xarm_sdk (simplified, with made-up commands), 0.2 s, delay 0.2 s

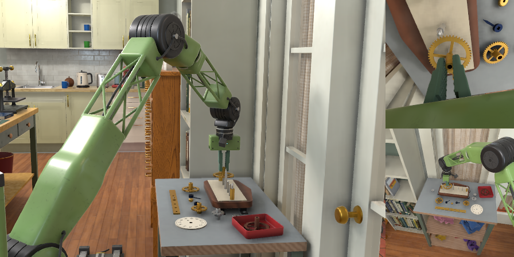R 896 131 94, -1 0 -100, -76 64 0, 12. Base. Camera -353 -889 526, 72 68 -16, 69 -72 1
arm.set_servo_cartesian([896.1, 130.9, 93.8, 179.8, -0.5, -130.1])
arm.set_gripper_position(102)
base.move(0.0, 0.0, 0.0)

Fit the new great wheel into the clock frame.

arm.set_servo_cartesian([895.7, 130.9, 63.9, 180.2, -0.2, -130.1])
arm.set_gripper_position(60)
base.move(0.0, 0.1, 0.0)
